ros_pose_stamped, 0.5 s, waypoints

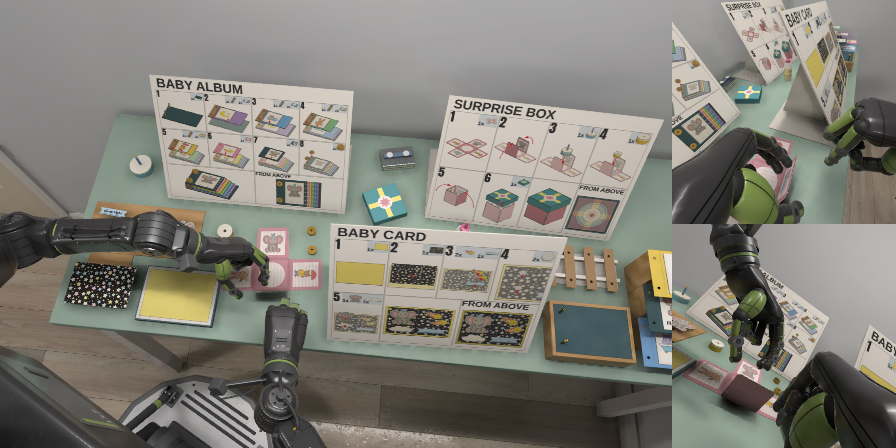R 399 -119 93, 41 30 -86, 77 39 50, 0, tips 22 44 80, 17 48 125, 6 44 75, -10 40 66, -22 38 59. L 415 -38 105, -25 -50 -83, -92 38 6, 40, tips 15 -19 124, 23 -74 126, 7 -74 125, -10 -40 63, -21 -39 59. Base. Camera 220 -366 1147, 35 22 -91, 54 -84 0
right_pose: {position: {x: 0.3994, y: -0.1187, z: 0.0931}, orientation: {x: 0.495, y: 0.828, z: 0.243, w: 0.101}}
right_gripper: {position: 0.0000}
right_thumb: {thumb_x: 0.0215, thumb_y: 0.0443, thumb_z: 0.0801}
right_index: {index_x: 0.0175, index_y: 0.0481, index_z: 0.1247}
right_middle: {middle_x: 0.0058, middle_y: 0.0439, middle_z: 0.0749}
right_ring: {ring_x: -0.0099, ring_y: 0.0405, ring_z: 0.0664}
right_little: {little_x: -0.0224, little_y: 0.0383, little_z: 0.0594}
left_pose: {position: {x: 0.4145, y: -0.0382, z: 0.1049}, orientation: {x: 0.540, y: -0.788, z: 0.141, w: 0.258}}
left_gripper: {position: 0.0396}
left_thumb: {thumb_x: 0.0151, thumb_y: -0.0193, thumb_z: 0.1243}
left_index: {index_x: 0.0235, index_y: -0.0738, index_z: 0.1258}
left_middle: {middle_x: 0.0066, middle_y: -0.0741, middle_z: 0.1253}
left_ring: {ring_x: -0.0099, ring_y: -0.0404, ring_z: 0.0633}
left_little: {little_x: -0.0212, little_y: -0.0390, little_z: 0.0587}
base: {forward: 0.0000, left: 0.0000, turn_left: 0.000}

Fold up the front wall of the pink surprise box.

right_thumb: {thumb_x: 0.0218, thumb_y: 0.0444, thumb_z: 0.0805}
right_index: {index_x: 0.0175, index_y: 0.0481, index_z: 0.1250}
right_middle: {middle_x: 0.0062, middle_y: 0.0438, middle_z: 0.0756}
right_ring: {ring_x: -0.0099, ring_y: 0.0401, ring_z: 0.0665}
right_little: {little_x: -0.0224, little_y: 0.0383, little_z: 0.0593}
left_pose: {position: {x: 0.4264, y: -0.0483, z: 0.1117}, orientation: {x: 0.717, y: -0.631, z: 0.270, w: 0.119}}
left_gripper: {position: 0.0401}
left_thumb: {thumb_x: 0.0152, thumb_y: -0.0194, thumb_z: 0.1238}
left_index: {index_x: 0.0234, index_y: -0.0742, index_z: 0.1259}
left_middle: {middle_x: 0.0066, middle_y: -0.0745, middle_z: 0.1253}
left_ring: {ring_x: -0.0099, ring_y: -0.0404, ring_z: 0.0653}
left_little: {little_x: -0.0216, little_y: -0.0390, little_z: 0.0591}
base: {forward: -0.0001, left: 0.0000, turn_left: 0.000}
